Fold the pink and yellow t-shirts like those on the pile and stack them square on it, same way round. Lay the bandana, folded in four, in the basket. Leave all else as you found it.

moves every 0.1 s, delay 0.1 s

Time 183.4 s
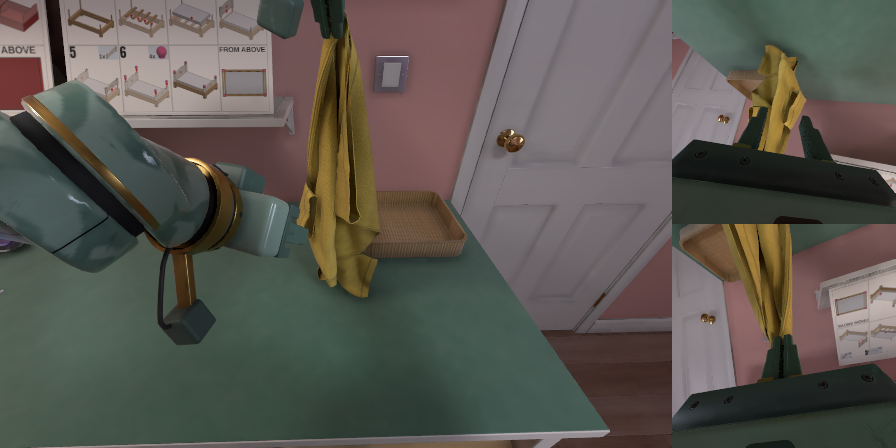C535 R502501352508556583400500510002e561480273 L487552320527567569407501536045e400523288 E500536

hold
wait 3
L505499500501499500500
L510499502501496500500
L515499504501494500500
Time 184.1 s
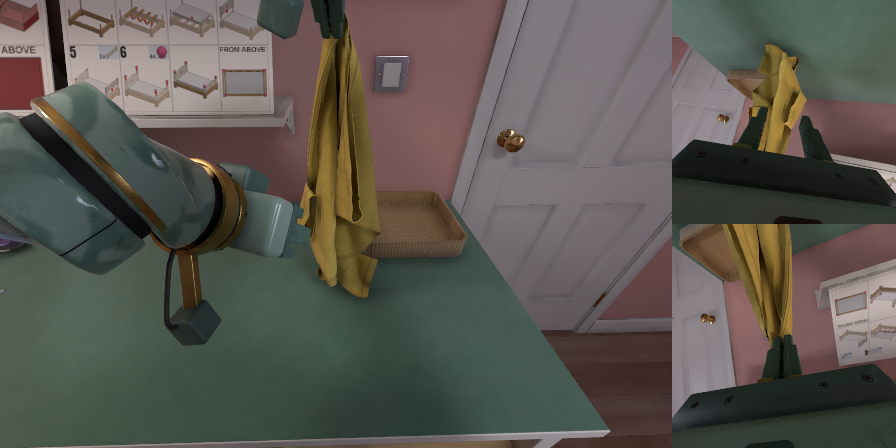C535 R502501352508556583400500510002e561480273 L489552320525567570406500534045e403521289 E500536

L519500506501492500497
L521500506501491500497
L521499506501490500500
L520499506501489499500
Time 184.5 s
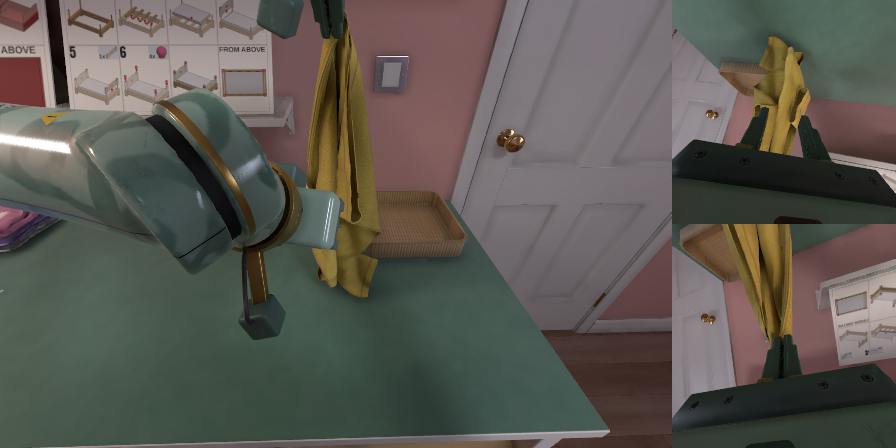C535 R502501352508556583400500510002e561480273 L497552323516566573402500521042e417514294 E500536

L519500507502489499500
L518500508502487500500
L517500508502486500497
L517501508501487500500
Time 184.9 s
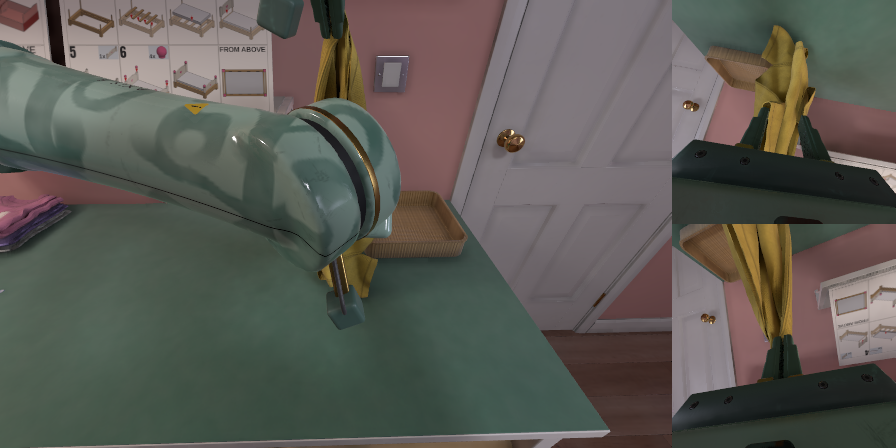C535 R502501352508556583400500510002e561480273 L505552327501564577400500502039e433507294 E500536

L516503510500489500500
L511505514500491500500
L506509516500493499500e515510505
L502512517500496499500
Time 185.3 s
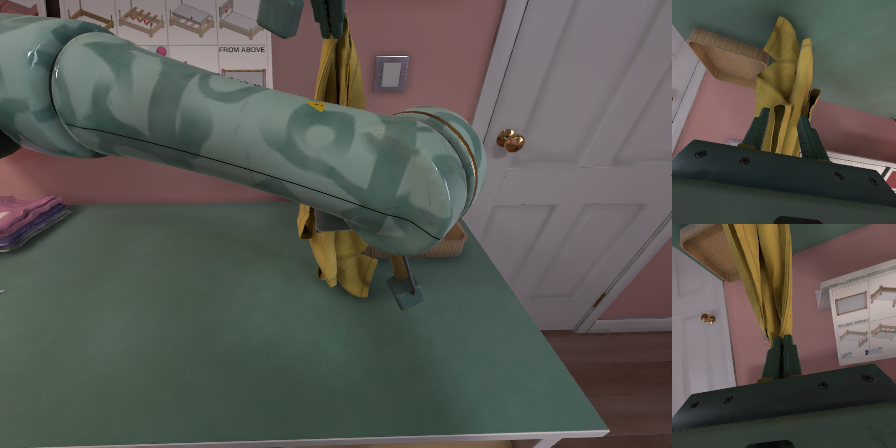C535 R502501352508556583400500510002e561480273 L510555333490564576401500487039e444507295 E500536

L499513516
L498511512
L498508508
L499504504
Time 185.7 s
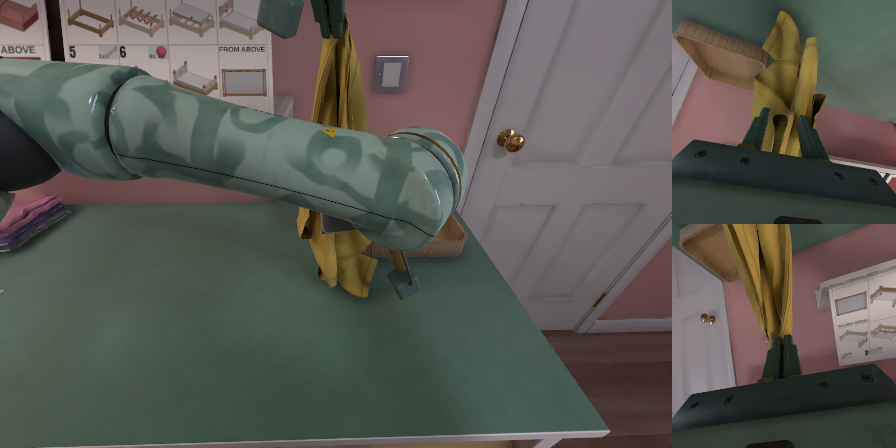C535 R502501352508556583400500510002e561480273 L509560339489564576401500486039e444513298 E500536

L499501501
hold
hold
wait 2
L500499499500500500477
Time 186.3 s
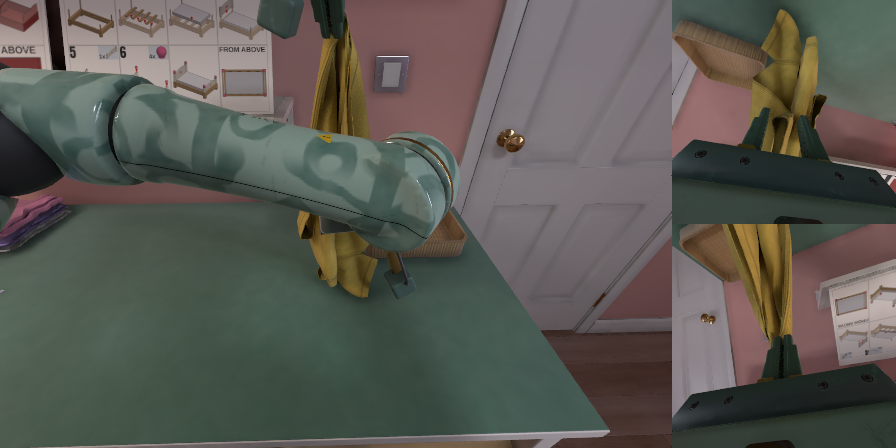C535 R502501352508556583400500510002e561480273 L509560339490564576401500486039e443513298 E500536

hold
hold
hold
L500500500
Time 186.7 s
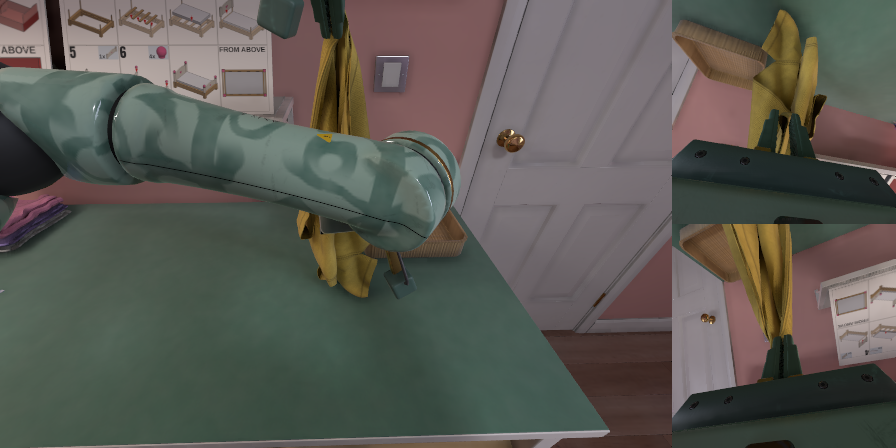C535 R502501352508556583400500510002e561480273 L509560339490564576401500486016e443513298 E500536

hold
hold
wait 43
L500499499500500500492
L500499499500500500492
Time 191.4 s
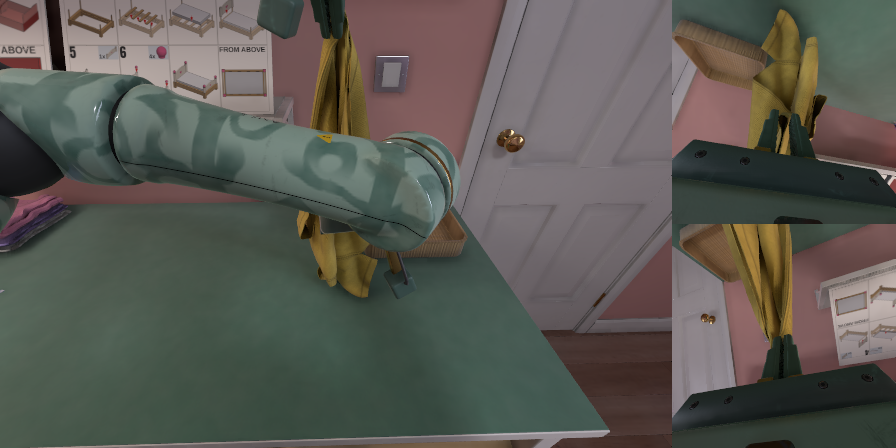C535 R502501352508556583400500510002e561480273 L509561339490564576401500486007e443513298 E500536

L500499499500500500495
hold
hold
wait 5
R501497500500502502500 L497498500501502503500
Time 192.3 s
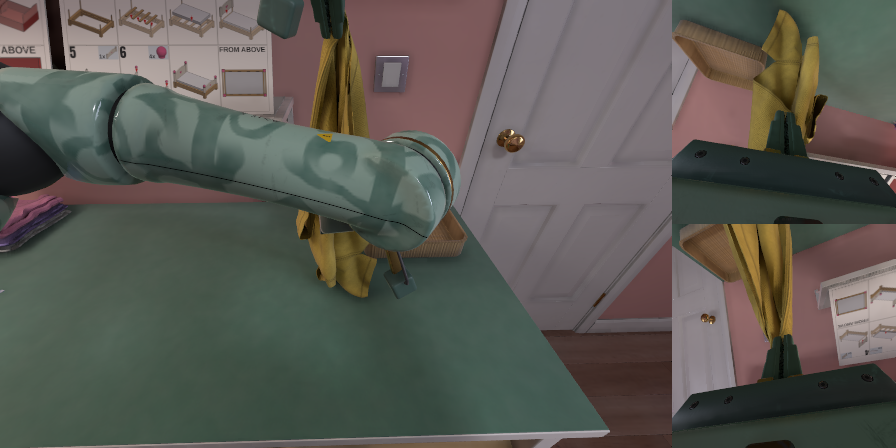C535 R502501352508556583400500510002e561480273 L509560339490564576401500486003e443513298 E500536

R502495500500503505500 L492496500501504506500
R503493500501505509500 L486493500500506509500
R505492501501506511500 L483491500499508511500
R507492502501507512500 L481490501500509512500
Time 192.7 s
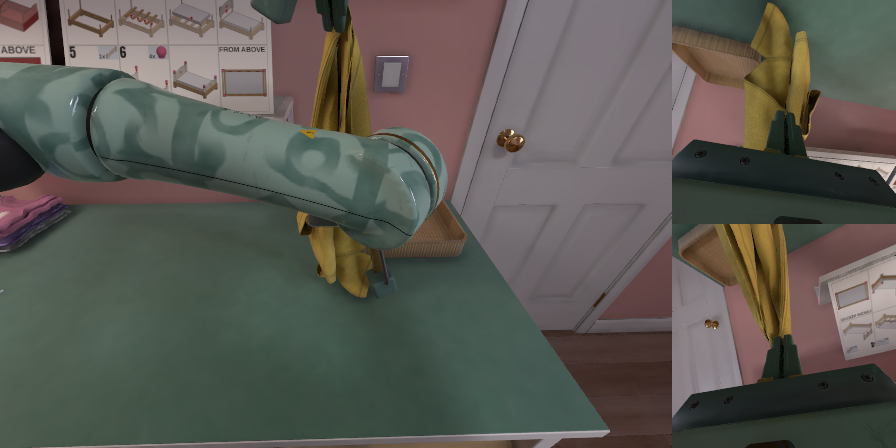C535 R503498353507556582402488516002e562480274 L504558339489563577401488495003e438512297 E500536

R507493502501507513500 L480489501500510512500
R507495501501507513500 L480488501500510513500
R508497500501507512500 L479487501500509513500
R509498499501507512500 L478486501500509513500
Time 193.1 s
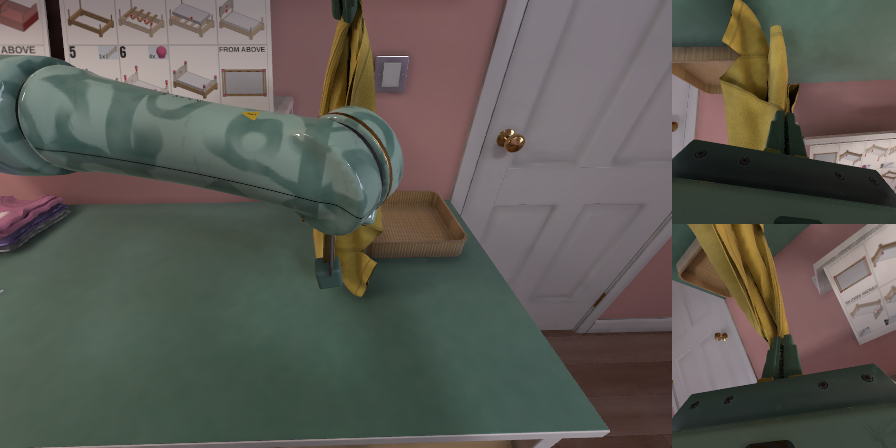C535 R507497354505556582409468527002e566481274 L494552340489560579406468511003e429511296 E500536

R510498499500507513500 L477485502500509512500e477501495
R511499500500507513500 L476484502500509512500e475504495
R513500500501507512500 L474484502500509513500
R513500499501507512500 L474483502500509513500
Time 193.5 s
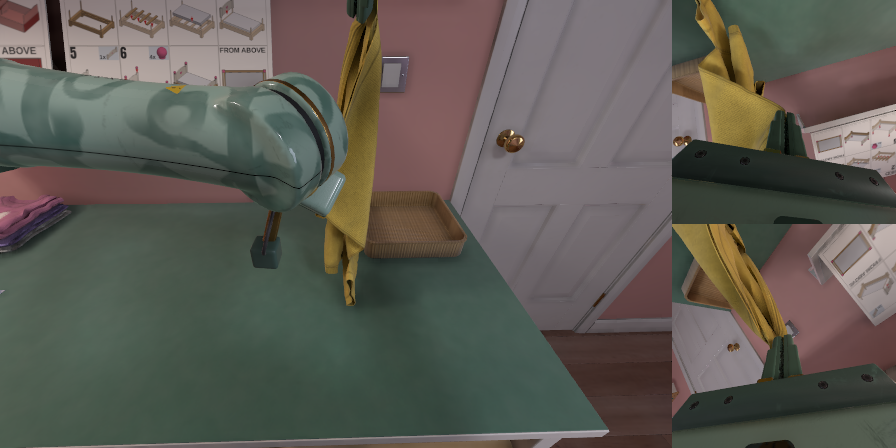C535 R511497354503557582419453535002e572481275 L485547341489559580415453523003e418512293 E500536

R511500499501507512500 L476481503500509512500
R509501499500507512500 L477480503500509512500
R508502500500507512500 L478479503500509513500
R507503499501507513500 L479477504500509513500
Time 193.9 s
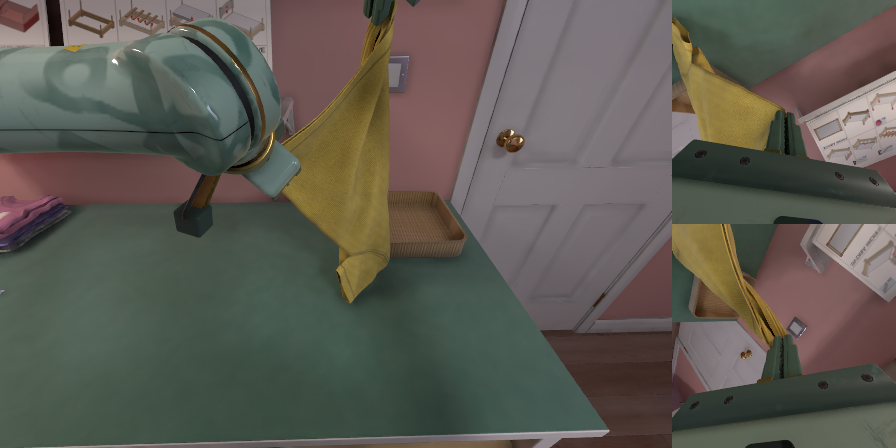C535 R515497354501557582433439543002e577483275 L475538342490557581429439534003e408512289 E500536

R507505498501507513500 L481476504500509512500
R506508497501507512500e511508505 L482475504500509512500
R505509497500507512500 L482474504501509512500
R503508498500507512500 L484475505501510512500
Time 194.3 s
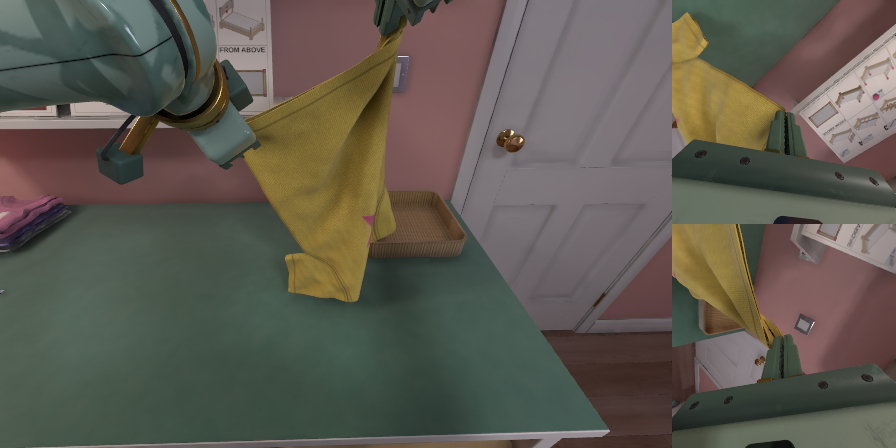C535 R518501353499556583450428548003e582486277 L467528344491556583446428543003e402512285 E500536

R502507497501507512500 L486475504500510513500
R500507497501507512500 L487476504500509513500
R500505498501507512500 L488477504501509512500
R499504498501507512500 L488478504501509512500
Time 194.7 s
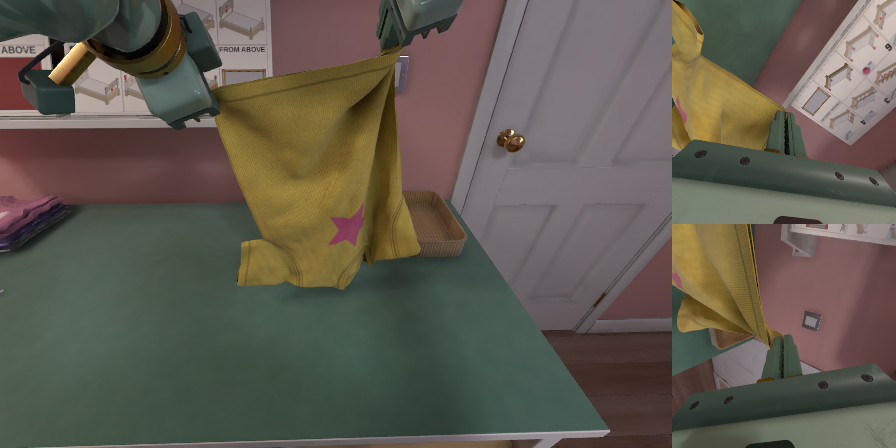C535 R518503352498555584469420552003e584488278 L461517347494554584467420549003e398512282 E500536

R497504498501507513500 L489479503500509513500
R496504498500507513500 L491479503500509513500
R496503499500507512500 L492480503500509512500
R495501499501505509500 L494484503501508510500
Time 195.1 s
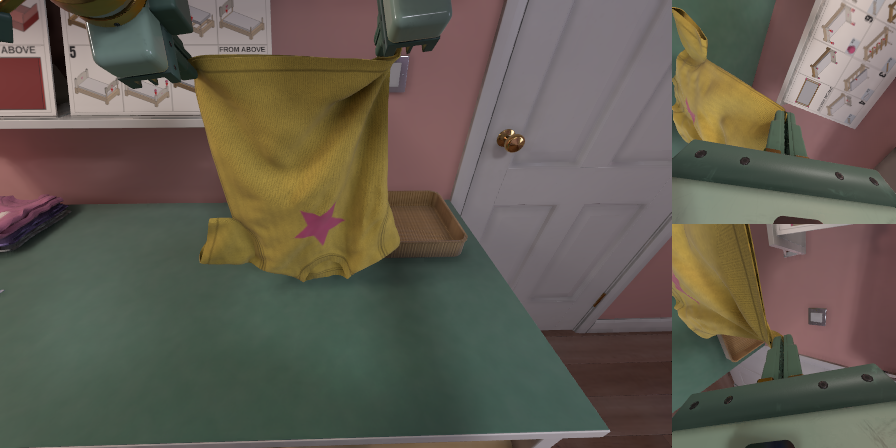C535 R517505352497554584491416553003e584489280 L457509348495553584490416553003e397511281 E500536

R496501498501504507500 L496488502501506507500
R498501499
hold
L500499499
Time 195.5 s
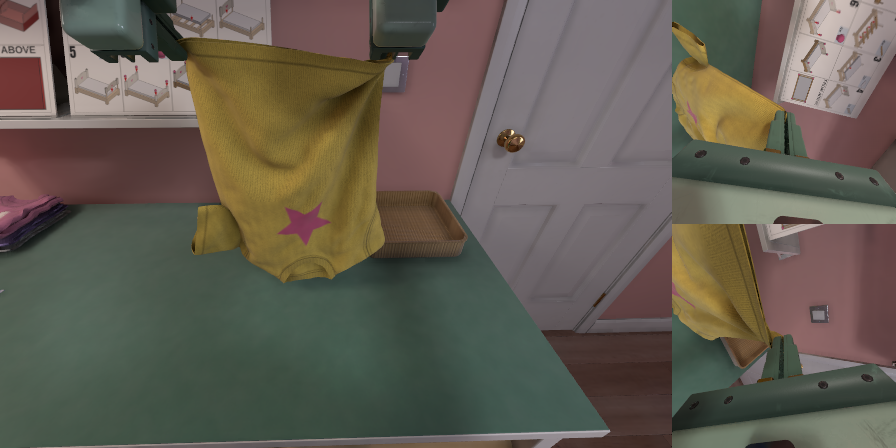C535 R515506352497553585498415553003e584490280 L456506349497553585498415553003e397511281 E500536

R500499499
hold
hold
hold
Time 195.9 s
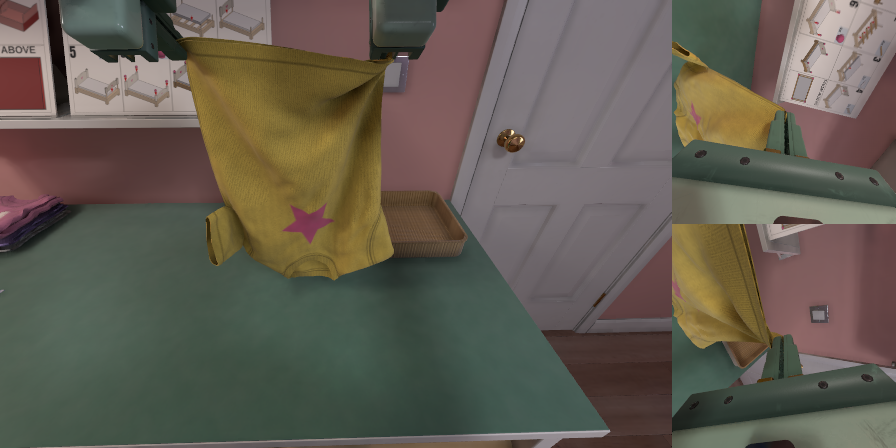C535 R515506352497553585498415553003e584490280 L456506349497553585497415553003e397511281 E500536

hold
hold
hold
hold
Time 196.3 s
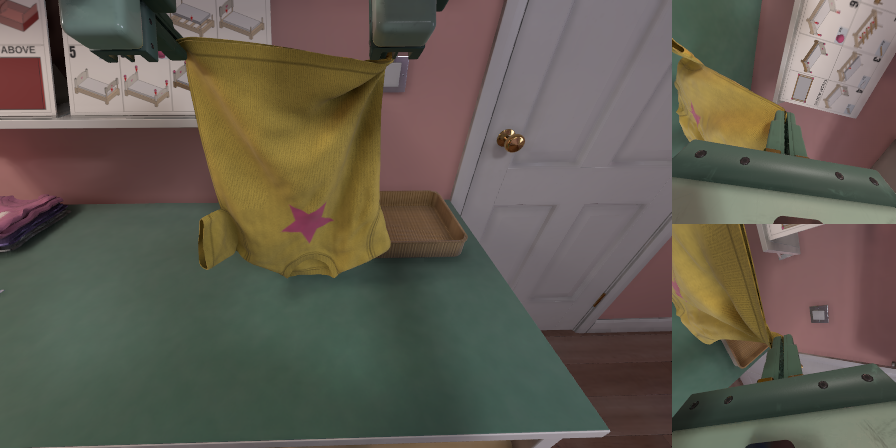C535 R515506352497553585498415553003e584490280 L456506349497553585497415553003e397511281 E500536

hold
L500500500500500501500
hold
L500499499
